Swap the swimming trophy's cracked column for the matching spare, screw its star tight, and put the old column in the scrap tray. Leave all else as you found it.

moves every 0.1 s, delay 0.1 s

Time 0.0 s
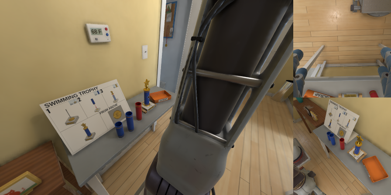C533 R579576359501600500431501427126t518426647i518574647m482574647r482426647e529471290

hold
R495498504500508500500t500504500i500496500m500496500r500504500
R488495509500520501500t500507500i500493500m500493500r500507500
R480492515500534501500t500510500i500490500m500490500r500510500
R473490520500545501500t500510500i500490500m500490500r500510500
R469488523500551500500t500509500i500489500m500489500r500511500
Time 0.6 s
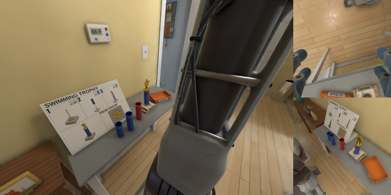C533 R573574364500600500410500456114t518435647i518565647m482565647r482435647e528471291

R469487524500553500500t500507500i500489500m500489500r500511500
R470488524500553500500t500505500i500489500m500489500r500511500
R469488524500553500500t500505500i500489500m500489500r500511500
R468488524500554500500t500506500i500489500m500489500r500511500
R468488524500554501500t500507500i500489500m500489500r500511500
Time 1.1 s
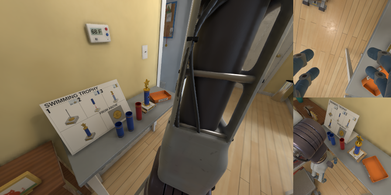C533 R556567376501600500412501547088t518445647i518549647m482549647r482451647e525471293

R469488524500554501500t500508500i500489500m500489500r500511500
R469489524500554500500t500509500i500489500m500489500r500511500
R468491524500554500500t500509500i500488500m500488500r500512500
R468492524500555500500t500509500i500488500m500488500r500512500
R468494524500555500500t500509500i500488500m500488500r500512500
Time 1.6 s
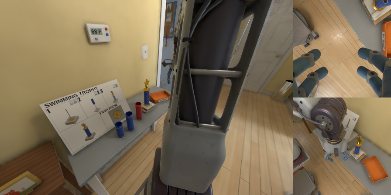C533 R540561389501600500490500600059t518458647i518533647m482533647r482467647e523472299

R468496525501554500500t500510500i500488500m500488500r500512500
R468498524501554500500t500510500i500494500m500494500r500506500
R468498524500555500500t500511500i500494500m500494500r500506500
R468499525500556500500t500511499i500496499m500496499r500504499
R467499526500556500500
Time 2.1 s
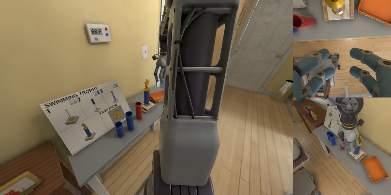C533 R523559402500600499578500563031t518473647i518520647m482520647r482480647e519475309

R467499525500557500500t500508497i500486495m500486495r500514495
R467499525501557500500t500501500i500499500m500499500r500501500
R467499525501557500500t500503501
R467499525500555500500t500506499i500493498m500493498r500507498
R473500521500545500500t500518493i500476488m500476488r500524488
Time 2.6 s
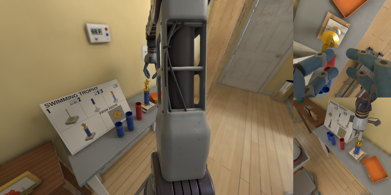C533 R505559415500600500594500466019t518481646i518516646m482516646r482484646e514480321

R481500514500533500500t500500501i500503501m500503501r500497501
R490499507500518500500
R496500503500507500500
Rt500497501
hold
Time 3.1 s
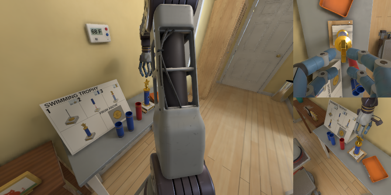C533 R498559421500600500573500431017t518483647i518516646m482516646r482484646e511484328

R501501500
R502512499
R502524498500501500500
R501529499
R501526499501499500500
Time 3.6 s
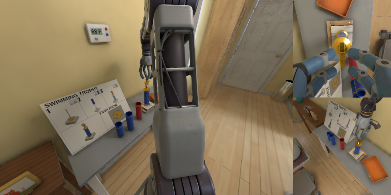C533 R499565420500600499572500431019t518483647i518518647m482517647r482482647e511484328

R501516500501489500500
R500506500500478500500
R500501500500472500500
R500500500500469500500
R500499500500465500500
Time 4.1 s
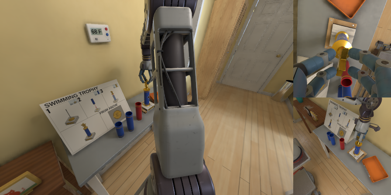C533 R499571420500600500590500457020t518483647i518519647m482517647r482481647e511485329

R500500500500461500500r500503499
R500501500500453501500i500494499r500506499
R500501500500445501500i500493498r500508498
R500501500500440500500i500492498r500508498
R500500499500439500500r500507498
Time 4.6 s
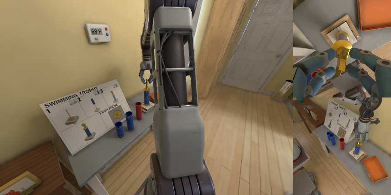C533 R499571420500600500593500537020t518483647i518519647m482518647r482480647e511485329

R500500500500439501500
R500500500500439501500i500496499
R500500500500440500500
R500500500500440500500
R500500500500440500500i500498499
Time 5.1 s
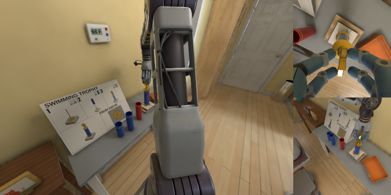C533 R499571420500600500510500600018t518483647i518516646m482518647r482484646e511485329

R500500500500439501500
R500500500500439501500r500502499
R500500500500440500500i500499499
R500500500500440500500
R500500500500444500500r500501500
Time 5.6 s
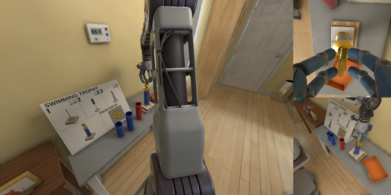C533 R499571420500600500416500555018t518483647i518517646m482518647r482484646e511485329

R500494500500476500500r500501500
R500486500500514500500
R500486500500542500500i500499500r500500499
R500492500500556500500i500501501r500498500
R500497500500561500500
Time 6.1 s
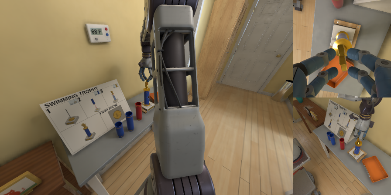C533 R499567420500600500418500558017t518483647i518516646m482518647r482485646e511484328

R500499500500562500500r500498501
R500500500500562500500i500501500
R500500500500562499500
R500500500499562499500
R500501500500562500500
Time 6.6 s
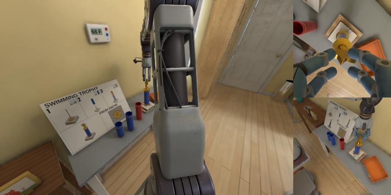C533 R499566420501600500516500599019t518483647i518518646m482518647r482482647e511484328

R500500500500562500500
R500500500500562500500
R500501500500562500500
R500500500500562499500
R500500500500562499500
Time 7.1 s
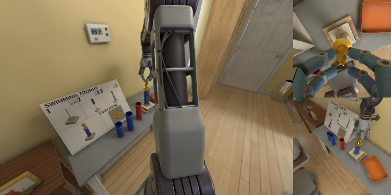C533 R499567420500600500596500528019t518483647i518518646m482518647r482482647e511484328

R500501500500560499500
R500508500500540500500
R500515500500514500500
R500513500500482500500
R500506500500456500500
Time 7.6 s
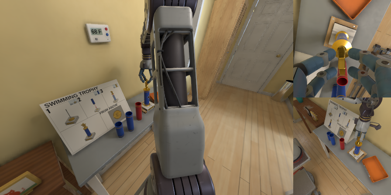C533 R499571420500600500593500464019t518483647i518518646m482518647r482482647e511485329

R500502500500443501500
R500501500500441501500
R500500500500441500500i500499500
R500500500500440500500
R500500500500440501500r500502500
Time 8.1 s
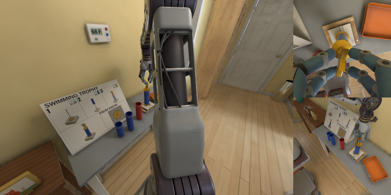C533 R499571420500600500580500560020t518483647i518518647m482518647r482481647e511485329

R500500500500441501500
R500500500500441500500
R500500500500441500500i500498500
R500500500500441501500r500503499
R500500500500440501500
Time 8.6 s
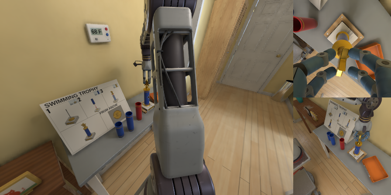C533 R499571420500600500486500599020t518483647i518518647m482518647r482482647e511485329

R500500500500440500500
R500500500500441500500
R500500500500441501500
R500500500500443501500
R500500500500462500500
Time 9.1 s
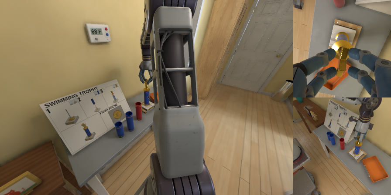C533 R499571420500600500406500535020t518483647i518518647m482518647r482482647e511485329

R500500500500484500500i500498499
hold
hold
R500493500500516500500i500498499r500502499
R500486500500533499500
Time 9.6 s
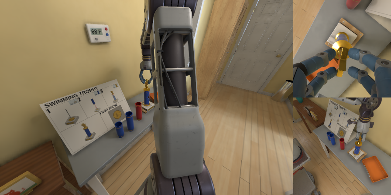C533 R499571420500600500401500514019t518483647i518518647m482518647r482483647e511485329

R500486500500548499500i500499500r500501500
R499493501500556500500i500501501r500499501
R500497500500561500500
R500499500500562500500
R500500500500562499500r500499500
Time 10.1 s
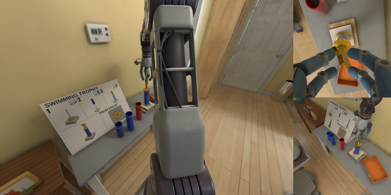C533 R499566420500600500453500588019t518483647i518517647m482518647r482483647e511484328

R500500500500562499500
R500500500500562500500
R500500500500562500500
R500501500500562500500
R500501500500562499500
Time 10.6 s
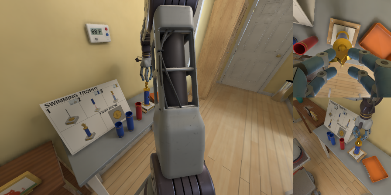C533 R499566420500600500559500581019t518483647i518518647m482518647r482482647e511484328

R500500500500562499500
R500500500500562500500
R500500500500562500500
R500501500500558500500
R500509500500537499500
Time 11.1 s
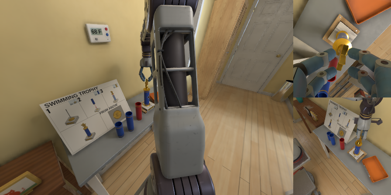C533 R499567420500600500599500483019t518483647i518518647m482518647r482482647e511484328

R500515500500511500500
R500513500500479500500
R500505500500455500500
R500502500500443500500
R500501500500441501500
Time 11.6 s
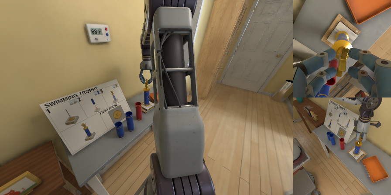C533 R499571420500600500600500503020t518483647i518518647m482518647r482482647e511485329

R500500500500441501500i500499499
R500500500500440500500r500501500
R500500500500440500500
R500500500500441501500r500502499
R500500500500441501500i500498500
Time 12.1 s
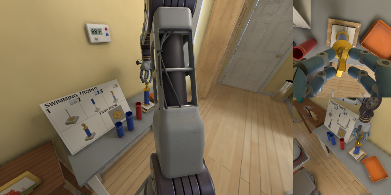C533 R499571420500600500545500589020t518483647i518519647m482518647r482481647e511485329

R500500500500441500500r500503499
R500500500500440500500
R500500500500440501500i500498499
R500500500500441501500
R500500500500441500500i500498499
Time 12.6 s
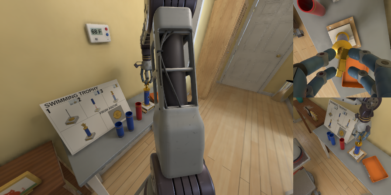C533 R499571420500600500443500582019t518483647i518518647m482518647r482482647e511485329

R500500500500441500500
R500498500500447501500r500503500
R500492500500480500500
R500486500500518500500
R500487500500544500500r500502499
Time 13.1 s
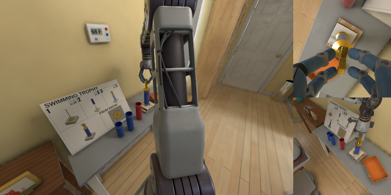C533 R499569420500600500404500527018t518483647i518517646m482518647r482484647e511485329

R500492501500556500500i500500501r500499500
R500497500500561499500i500501501r500498500
R500499500500562499500
R500500500500562500500
R500501500500562500500
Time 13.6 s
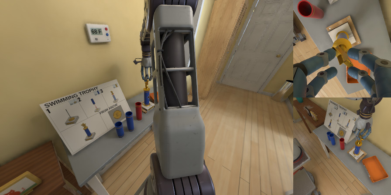C533 R499566420500600500473500596019t518483647i518517647m482518647r482483647e511484328

R500501500500563500500
R500500500500563500500
R500500500500562500500
R500500500500562499500
R500500500500562499500
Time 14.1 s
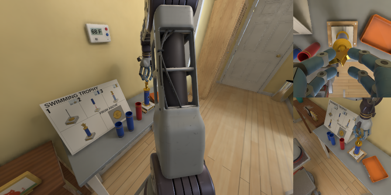C533 R499566420500600500575500566019t518483647i518517647m482518647r482483647e511484328

R500500500500562500500
R500500500500562500500
R500502500500558500500
R500509500500537500500
R500515500500511500500
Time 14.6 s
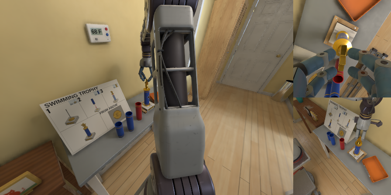C533 R499567420500600500594500466019t518483647i518517647m482518647r482483647e511484328

R500513500500479500500
R500506500500454500500
R500501500500443500500
R500500500500441500500
R500500500500440500500i500499499
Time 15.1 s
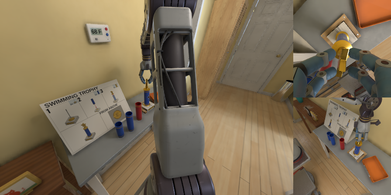C533 R499571420500600500597500524020t518483647i518518647m482518647r482482647e511485329

R500500500500440501500
R500500500500441501500
R500500500500441500500
R500500500500441500500r500502500
R500500500500441501500
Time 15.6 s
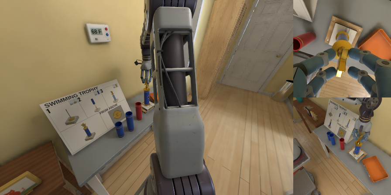C533 R499571420500600500525500597020t518483647i518518647m482518647r482481647e511485329

R500500500500441501500i500498500
R500500500500440500500
R500500500500440500500r500503499
R500500500500441500500i500498499
R500500500500441501500
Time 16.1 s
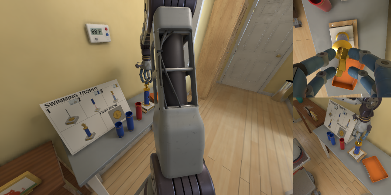C533 R499571420500600500427500568019t518483647i518518647m482518647r482482647e511485329

R500500500500444501500
R501500500500464500500
R500500500500486500500
Rr500502499
hold
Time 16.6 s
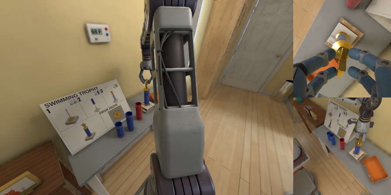C533 R499571420500600500401500511019t518483647i518518646m482518647r482483647e511485329

R500499500500503500500
R500492501500516500500i500498500
R500486501500533500500
R500487500500548499500i500500501r500500501
R499492500500557499500i500501500r500499501
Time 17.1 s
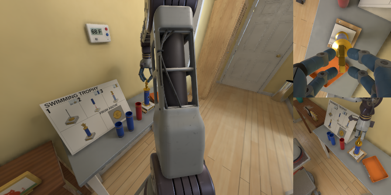C533 R499567420500600500409500542018t518483647i518516646m482518647r482484646e511484329

R499497500500561500500
R500499500500562500500i500501500r500499500
R501501500500562500500
R500501500500562499500
R500500500500562499500
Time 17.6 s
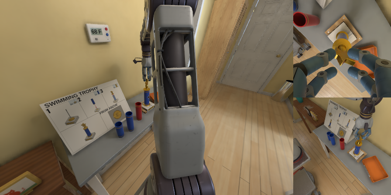C533 R499566420500600500497500600019t518483647i518517647m482518647r482483647e511484328

R500500500500562500500
R500500500500562500500
R500500500500562500500
R500500500500562500500
R500500500500562500500
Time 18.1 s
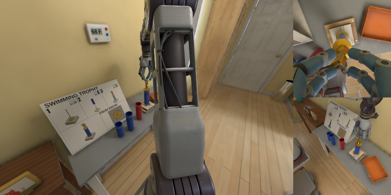C533 R499566420500600500589500547019t518483647i518517647m482518647r482483647e511484328

R500500500500562499500
R500502500500558499500
R500509500500537500500
R500516500500511500500
R500513500500479500500
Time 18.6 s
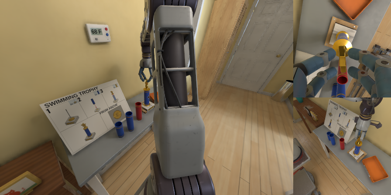C533 R499569420500600500592500461019t518483647i518517647m482518647r482483647e511484329

R500505500500454500500
R500501499500443500500
R500500500500441500500
R500500500500440501500
R500500500500440501500
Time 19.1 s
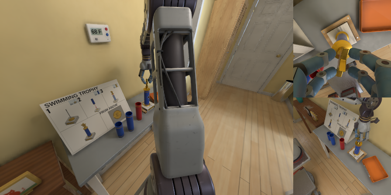C533 R499571420500600500590500544020t518483647i518518647m482518647r482481647e511485329

R500500500500441500500
R500500500500441500500i500498500r500502500
R500500500500440500500
R500500500500440501500i500498499
R500500500500440501500
